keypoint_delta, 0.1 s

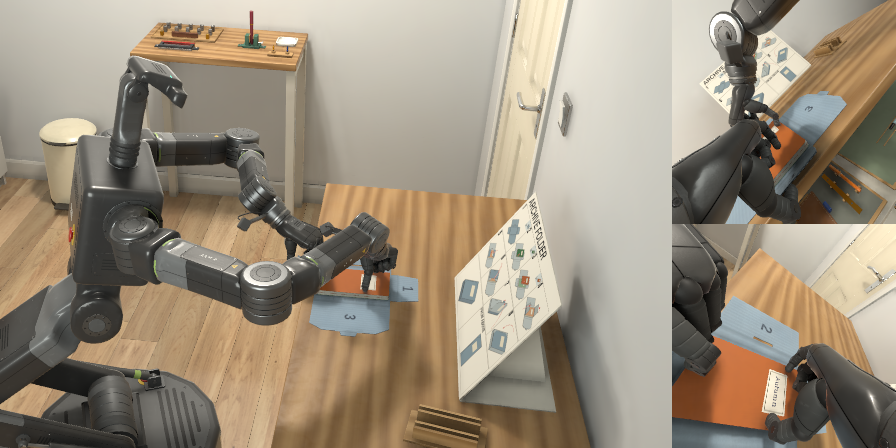R 132 1073 1476, 1 100 -1, 34 0 94, 43, tips 15 7 119, 15 86 120, 7 43 74, -10 40 66, -21 39 60. L -12 1066 1491, 27 95 -13, -85 30 43, 35, tips 15 -12 111, 15 -81 112, 6 -44 75, -10 -40 66, -21 -39 60. Base. Camera 1098, 2 53 85, 100 -5 0

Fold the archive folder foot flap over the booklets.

R500507499501500505498500497t500500499i500501500m500500500r500500501l500500500 L527482495491499504485507507t499500500i500500501m500500500r500500500l500500500 B500500500
